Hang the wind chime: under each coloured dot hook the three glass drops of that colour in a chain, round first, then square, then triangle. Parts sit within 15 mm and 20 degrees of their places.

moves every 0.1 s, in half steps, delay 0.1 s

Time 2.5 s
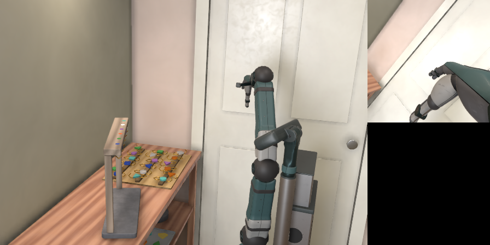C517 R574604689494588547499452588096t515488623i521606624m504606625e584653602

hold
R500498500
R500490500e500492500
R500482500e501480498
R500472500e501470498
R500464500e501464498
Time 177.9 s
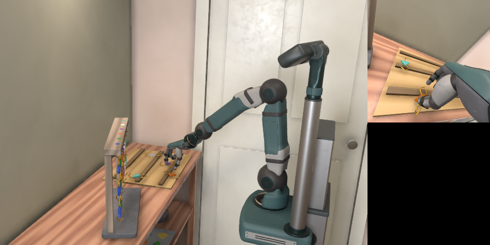C517 R494682674477597495431487572023t515520624i515573626m507543574e588583619

R507522515493512502500
hold
R503504503
hold
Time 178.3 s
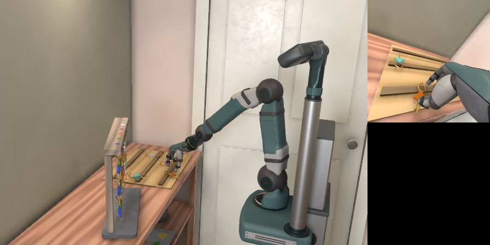C517 R495685676475597492437490577023t515520624i515573626m507543574e585583621

hold
R496510499
R495520496500498500500
R495526496
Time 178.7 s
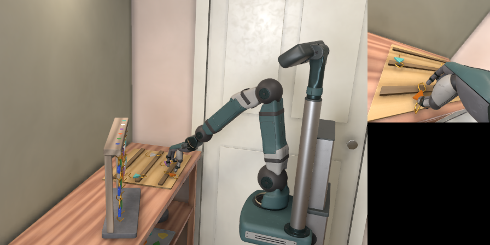C517 R494687676475597492437490577023t515520624i515573626m507543574e584584622

R497526497
R497522497
R496518499
R498514499
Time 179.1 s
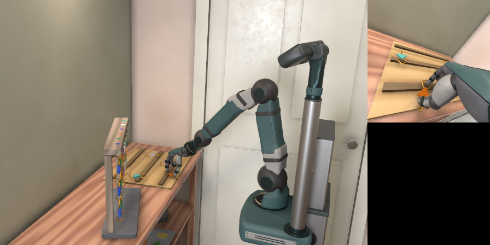C517 R494692676475597492436490577023t515520624i515573626m507543574e581584624

R500510500
hold
hold
Rt500506500i500493500
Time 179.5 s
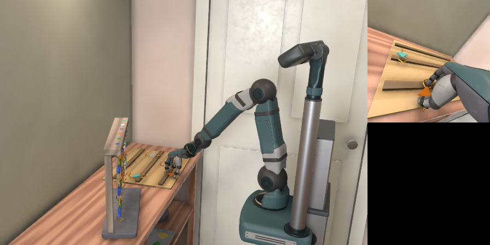C517 R494693676475597492436490577023t515520624i515573626m507543574e580584625

Rt500510500
Rt500505500
Rt500501500i500496499
Rt500502499i500494498m500500499
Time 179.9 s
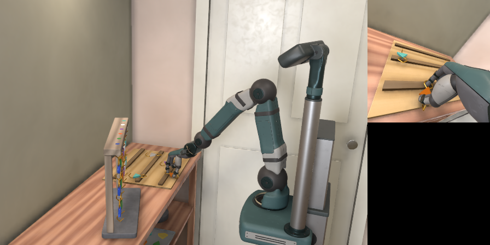C517 R494693676475597492436490577016t515525625i515569626m507543574e580584624

Rm500500497
Rt501505499i501494499
Rm500500497
Rm500500497
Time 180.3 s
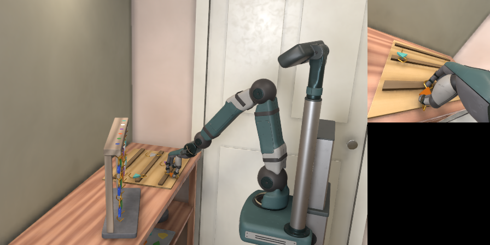C517 R494693676475597492436490577015t515525624i515566625m507543571e580584625

Ri500496499
hold
Rt500503500i500497500
Rt500501500i500499500
R500502500t500499500i500501500m500500501
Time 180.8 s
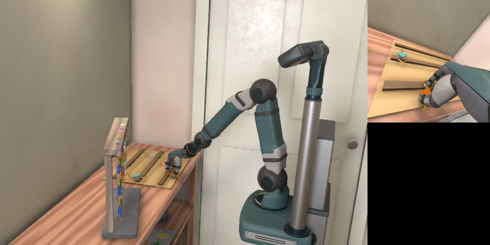C517 R494693676475597492436490577014t515525624i515566625m507543569e580584625

Rt500497500i500504500
Rt500495500i500506500
Rt501495500i500508500m500500502
Rt501497500i500508500
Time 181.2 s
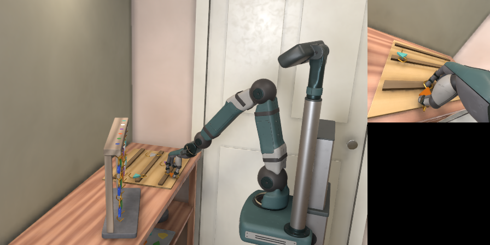C517 R494693676475597492436490577020t515521625i516569625m507543569e580584625

Rt500499500i499507500m500500504
hold
Rt500501500
hold
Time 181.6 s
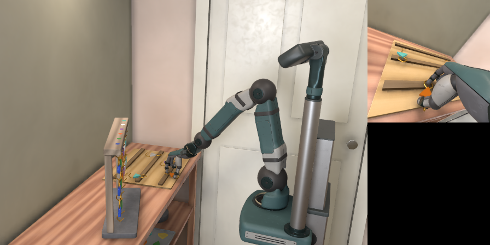C517 R494693676475597492436490577025t515519625i515576625m507543573e580585625

hold
R500490500i500498501
R500478500i500497500
R499462504499502502500
R495454509499506504500
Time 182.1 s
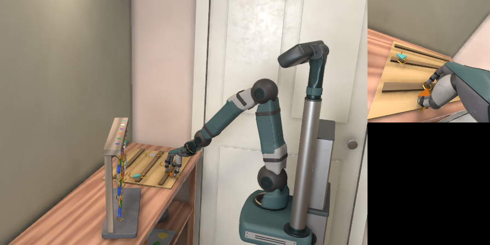C517 R494690676475597492437490577024t515520625i515574626m507543574e581584624

R484456526496514511500
R477468541492520516500
R473488546490522516500
R477504541492518512500
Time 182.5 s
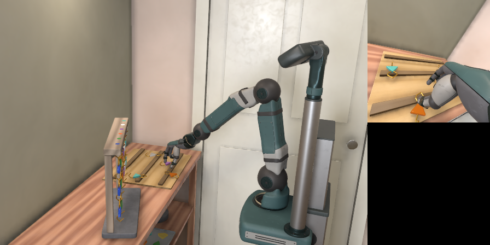C517 R490682681466594491446489583023t515520625i515573625m507543574e583584623

R485512531493512508500
R493510521496508505500
R499506510
R501500504499502502500
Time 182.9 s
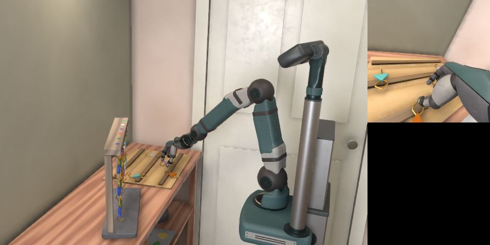C517 R487684687461592490454490588023t515520625i515573625m507543574e578585627

hold
R500500500
R500502500
R500512500
R500522500
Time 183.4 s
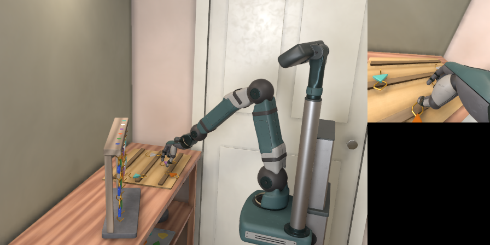C517 R487684687460591490454490588023t515520625i515573625m507543574e578585627

R500532500
R501534503
R506526513500502500500
R511514523500506500500
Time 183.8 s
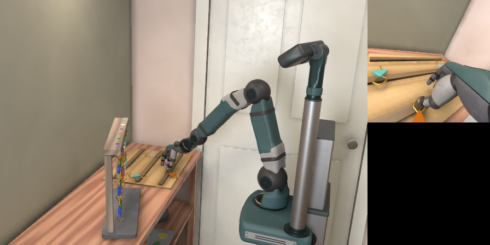C517 R487690687461591490454490588023t515520625i515573625m507543574e575586629

R515504529500508500500
R519502530500508500500
R523500530500508500500
R527500526500508500500
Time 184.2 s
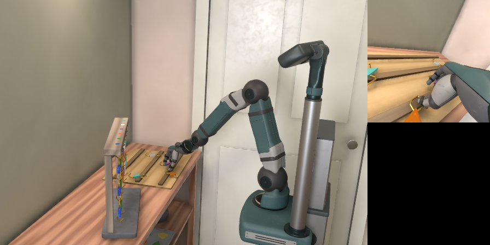C517 R489692692460591492458490590023t516520625i515573625m507543574e574587632

R524500521500506500500
R518500515500504500500
R510500508
R505500504
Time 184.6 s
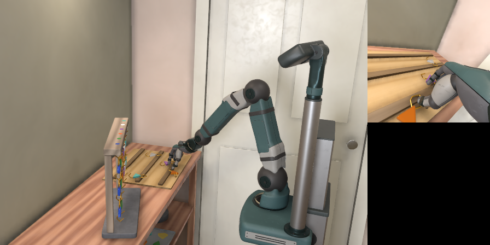C517 R494692697460591494463490592023t516520625i515573625m507543574e576587632

R501500503500500500500
hold
hold
hold
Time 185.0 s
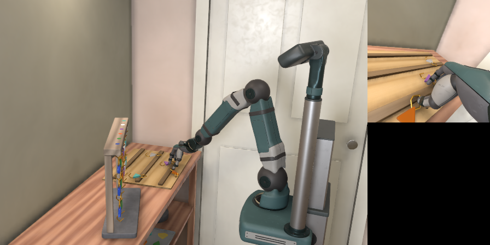C517 R494692697460591494463490592023t515520625i515573625m507543574e576587632

R500488500
R501476496499500502500
R505462487496504505500
R509458475492510512500
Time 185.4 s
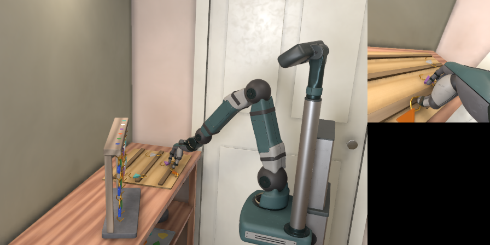C517 R494689697459591494463490592023t515520625i515573625m507543574e577586631

R516466461484518520500
R521484448479522524500
R516502448481520525500
R506514458483516524500
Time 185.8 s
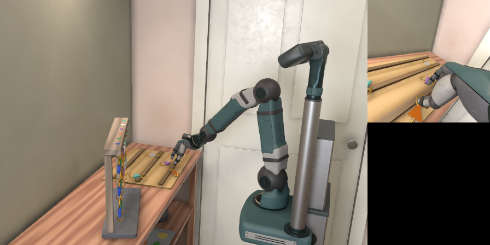C517 R497683689448585490475495597023t515520625i515573625m507543574e585584623

R502518471488512517500
R498514480492506510500t500499500
R497506490496502505500
R499502497
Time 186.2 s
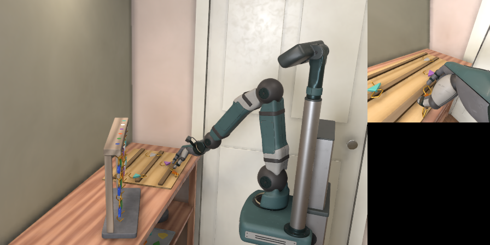C517 R498685683436576488484501599023t515520625i515573625m507543574e586583622

hold
hold
R501510498497502501500
R501520498494504504500
R501528498494506504500
